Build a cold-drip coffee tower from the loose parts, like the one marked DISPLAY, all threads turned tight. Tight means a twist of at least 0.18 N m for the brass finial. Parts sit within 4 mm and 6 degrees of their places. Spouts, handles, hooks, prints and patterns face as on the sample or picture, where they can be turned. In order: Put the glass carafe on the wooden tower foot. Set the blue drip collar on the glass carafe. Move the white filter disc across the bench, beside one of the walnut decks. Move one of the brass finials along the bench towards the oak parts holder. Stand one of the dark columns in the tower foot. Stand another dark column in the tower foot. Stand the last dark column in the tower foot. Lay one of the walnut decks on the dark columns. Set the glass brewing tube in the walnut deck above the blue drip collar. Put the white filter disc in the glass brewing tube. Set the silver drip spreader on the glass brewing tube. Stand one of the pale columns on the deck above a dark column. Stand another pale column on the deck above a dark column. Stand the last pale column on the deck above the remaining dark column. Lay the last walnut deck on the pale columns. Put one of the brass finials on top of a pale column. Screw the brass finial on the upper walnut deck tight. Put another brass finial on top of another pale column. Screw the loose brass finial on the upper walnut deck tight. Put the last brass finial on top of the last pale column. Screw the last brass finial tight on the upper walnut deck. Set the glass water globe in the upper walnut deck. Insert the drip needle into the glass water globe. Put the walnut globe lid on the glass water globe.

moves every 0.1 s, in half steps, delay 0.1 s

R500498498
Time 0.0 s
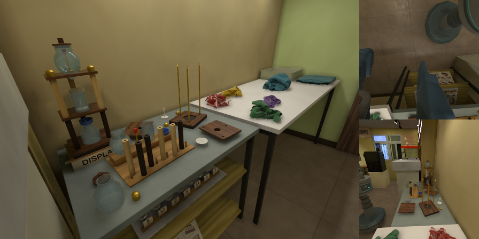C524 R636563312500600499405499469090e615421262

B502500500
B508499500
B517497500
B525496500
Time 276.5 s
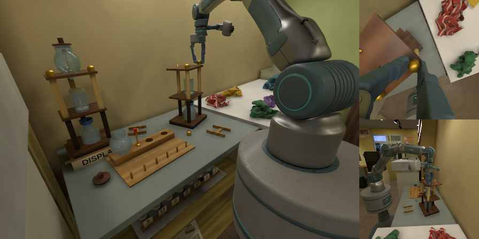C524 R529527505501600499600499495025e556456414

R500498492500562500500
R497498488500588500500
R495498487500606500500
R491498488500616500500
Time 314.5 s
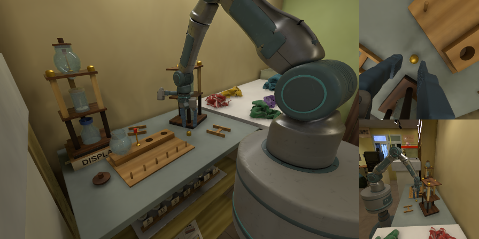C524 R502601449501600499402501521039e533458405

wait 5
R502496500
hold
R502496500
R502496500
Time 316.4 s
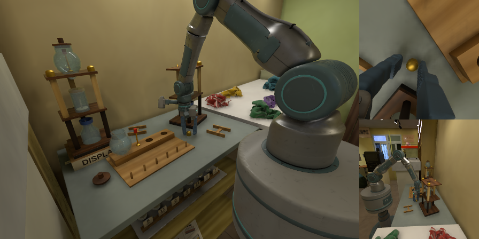C524 R502613450501600499402501521039e529466411

hold
hold
hold
R501498498500500502478
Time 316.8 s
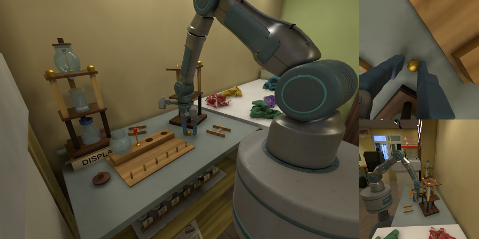C524 R502613449501600499402501521035e529466411

hold
hold
hold
hold
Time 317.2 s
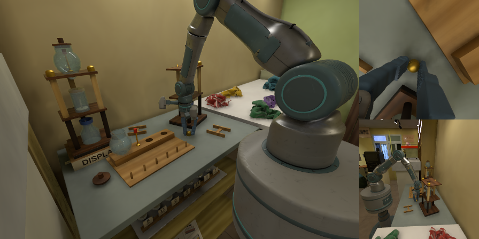C524 R502614449500600499402501521025e530466411

hold
R502478500
R502454500501496498500
R496426499501478498500
R488404501499458496500
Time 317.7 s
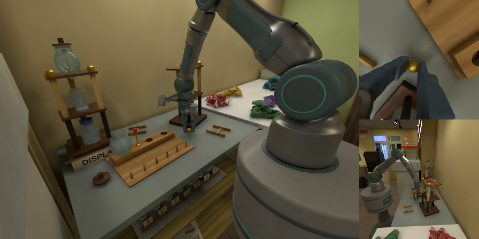C524 R502608449501600499402501518025e531463409

R479384507497442495500
R472372511497436497500
R466366514499434496500
R467366518499434496500
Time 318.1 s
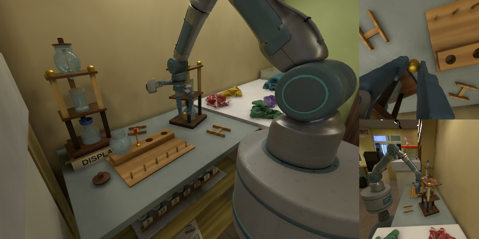C524 R497583451504600500403504475025e535452399

R468368522497432497500
R469368526496430499500
R471368532496426499500
R476370537498424499500
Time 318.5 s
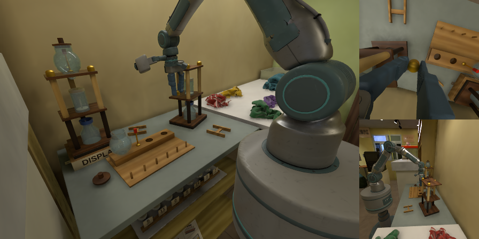C524 R489555457505600501429504430025e539445391

R483378547498420499500
R492388560496416501500
R504412575496414501500
R518434588496416501500
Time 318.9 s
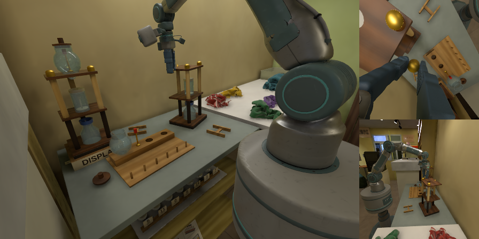C524 R486530468504600501482502402025e540445392

R529452600498416500500
R536464606500416500500
R537476600500416500500
R534484588500418502500
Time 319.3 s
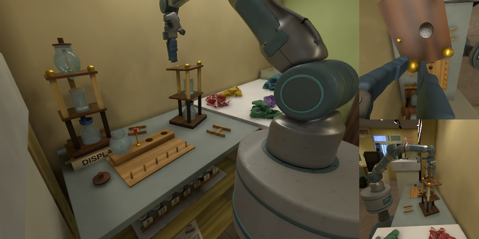C524 R491520489502600500544499410025e539454405

R526492564500428502500
R518496541500444500500
R511498518500464500500
R506500507500480500500
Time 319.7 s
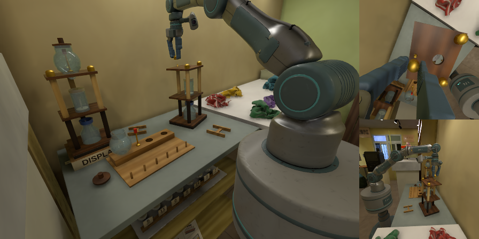C524 R495518502501600499581499441025e538467417

hold
R501498498500498500500
hold
hold
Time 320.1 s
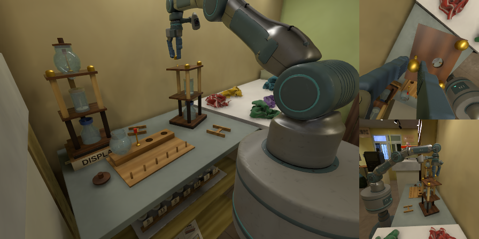C524 R495518502501600499584499446025e538469419

R503498497
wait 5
R503498495
hold
R503498495
R503498495
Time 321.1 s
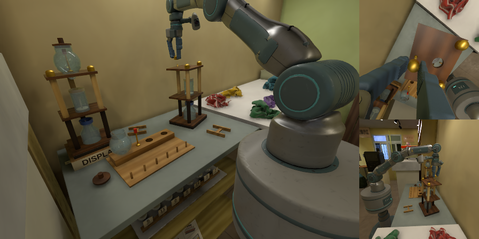C524 R496519502501600499584499446025e538469419

hold
R503500497
R507512502500500498500
R510522508
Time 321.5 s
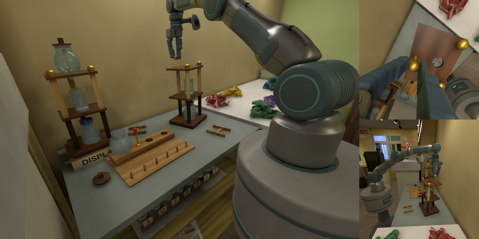C524 R496519502501600499584499446025e538469419

R508524506
R506516499
R505506495
hold
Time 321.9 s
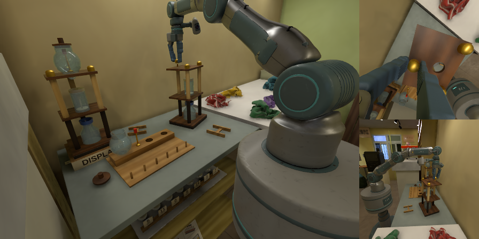C524 R497524503502600498584498446025e539470420

hold
R501498498
hold
hold
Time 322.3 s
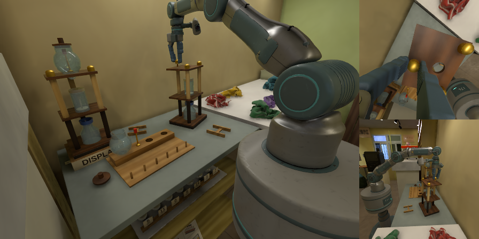C524 R497524503502600499584498446025e539469419

hold
R501498498
R501500498
R502504500500500498500
R501504498
R501506498
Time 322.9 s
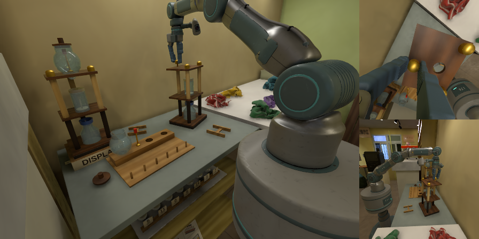C524 R497525504502600499584497446025e538470420

R503506497
R503506497
R503504497
R501504498
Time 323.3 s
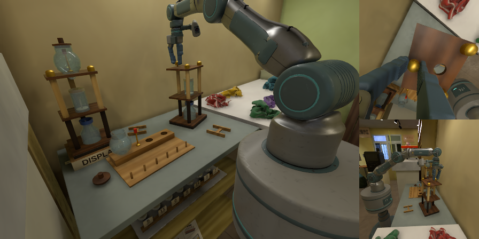C524 R497526504502600498584497446025e538470420

R501506498
R501498498
hold
hold
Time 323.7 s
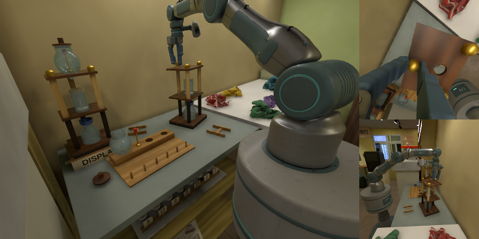C524 R497527503503600498584497446025e538470420

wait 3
R499498496502526500506
R497498495502558500500
R494498493502584500500
R492498494502600501500
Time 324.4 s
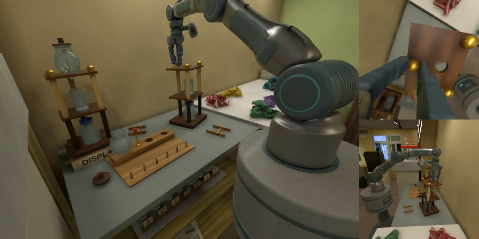C524 R496527503503600499576497435025e538470419

R490498494502608501500
R491498496502606501500
R494498499502582501500
R496498501502554501500
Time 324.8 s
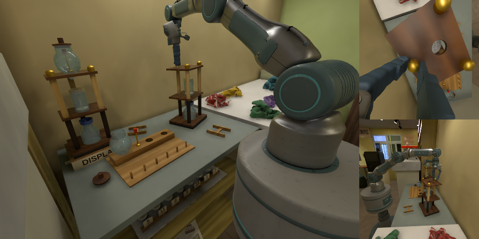C524 R494527502503600498513498401026e537470419

R498498500502540500500
R498498500502536500500
R499498502502536500500
R499498502502542501500
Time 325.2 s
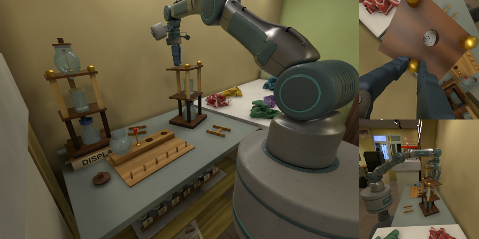C524 R493527502503600497470499405026e536472420

R497498505504568499500
R496500507504594499500
R496500509504608499500
R499498511504606499500
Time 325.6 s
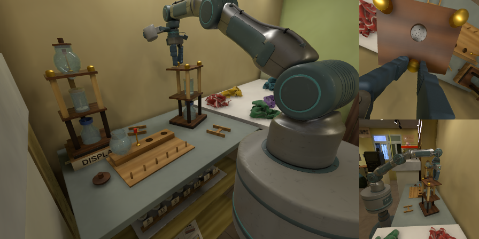C524 R492527503503600497428500430026e535475422

R500498510504592499500
R502500508504572499510
R503498503504540499508
R504498501504514499500
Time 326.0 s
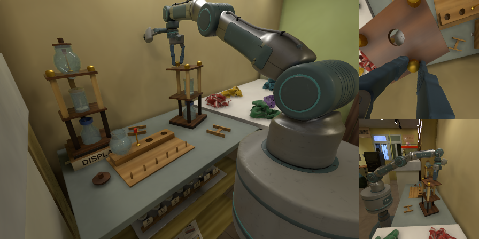C524 R491527505502600497400502490026e534481425

hold
R505498495502494500500
R502498491500472500500
R501498487500444500500
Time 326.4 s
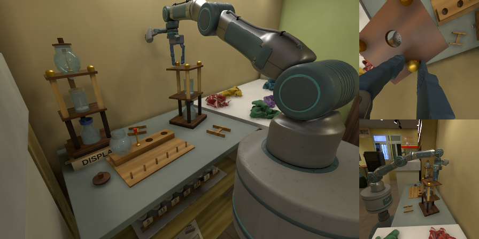C524 R491527505502600498400502496034e534480424

R502498485498416500500
R508498482498398500500
R513500485498390500500
R515498486499388502500
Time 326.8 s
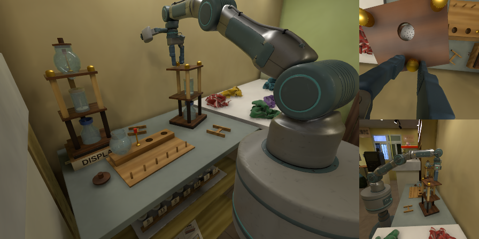C524 R491528503503600498418501442034e535475421

R516500490498390500500
R519500493498390500500
R517498496498388500500
R518498498498388500500
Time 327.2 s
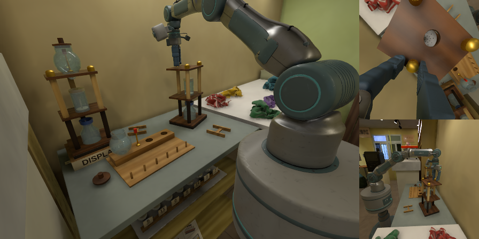C524 R494528501502600499487499401034e537469418

R517498502498388500500
R516498504498390499500
R514500507498390499500
R511500510498388500500
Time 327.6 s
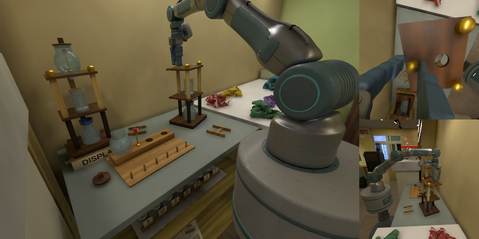C524 R497528502502600499565498424034e539468418

R509500512498388500500
R505500511500392500500
R500500508500408500500
R495498505500428500487
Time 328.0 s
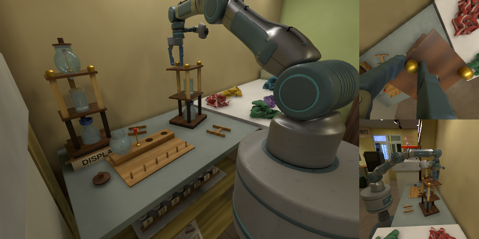C524 R498529505502600498599498486034e539471421

R496498501500460500500
hold
hold
hold
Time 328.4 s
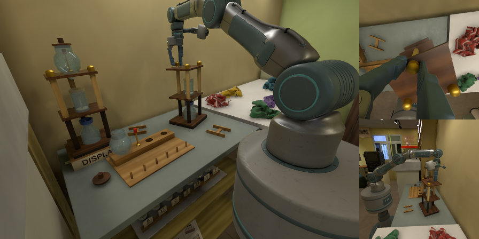C524 R497529506502600498596498529026e538474422

hold
hold
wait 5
R504496493502526500500
R504496491502558500500
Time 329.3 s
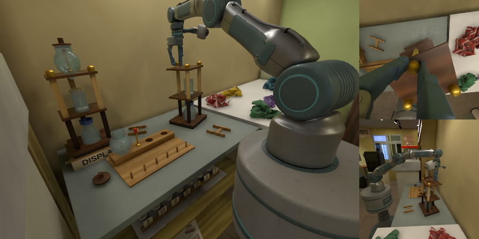C524 R497529506502600498596498527025e538474422

R503496487502586500500
R501496485500602500500
R499496486500610500500
R495496487500610500500
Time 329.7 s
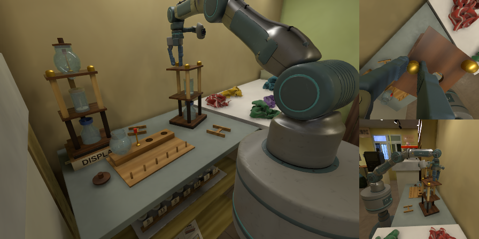C524 R497529504502600499592498462025e539470420

R493496489502610500500
R491496490502612500500
R490496494502612500500
R489496497502612501500
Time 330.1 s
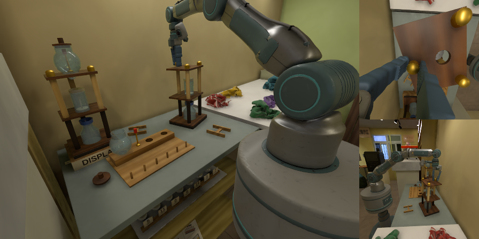C524 R495529502503600499534498406025e538469418

R489496499502612501500
R490496502502612501500
R491496504502610501500
R491496506504610501500
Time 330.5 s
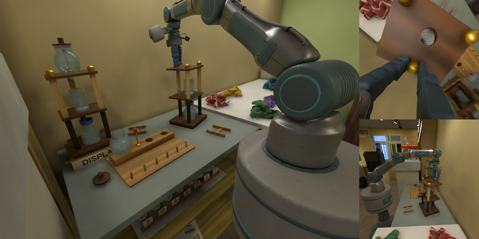C524 R493529502504600498453500412025e536472420

R494496510504612501500
R497496511504608501500
R500496508504592501500
R502496508504572499510
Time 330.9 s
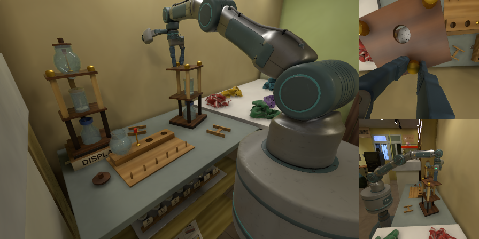C524 R491529504503600497404502472025e534477422

R503496503502540500509
R504496501502514501500
R505498497
R505498495500494500500
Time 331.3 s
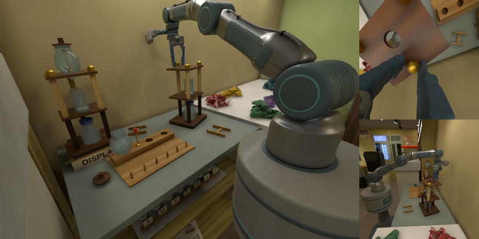C524 R491529505502600498400502498034e534479424

R502498491500470500500
R499498488500444500500
R502496485498416500500
R506498484498398500500
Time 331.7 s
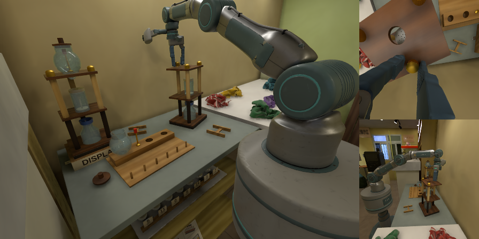C524 R490529504503600498403502477034e534477422

R513498485499390502500
R517496486499388502500
R518496489498388500500
R517498494498390499500
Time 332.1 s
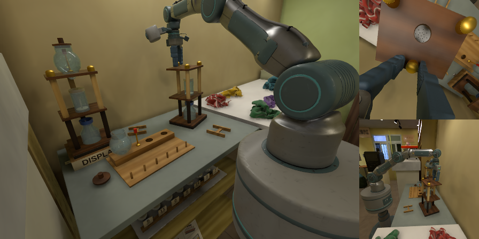C524 R493529502502600499457500410034e536470419

R517498496498390500500
R518496498498388500500
R518496500498388500500
R516498504498390499500
